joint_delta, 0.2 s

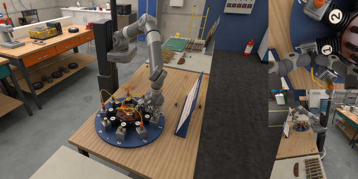R joints 35 59 -30 72 10 68 114, 459 -535 965, -4 1 -100, -93 37 4, 7, tips 0 -17 158, 30 106 170, 0 13 160, -30 95 176. Torso joints 870. Base. Camera 570 -1275 1644, -25 79 -56, 96 29 0

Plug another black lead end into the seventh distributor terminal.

R515494518522531455479493t500506497i500493504m500490495r500501500 B500500500
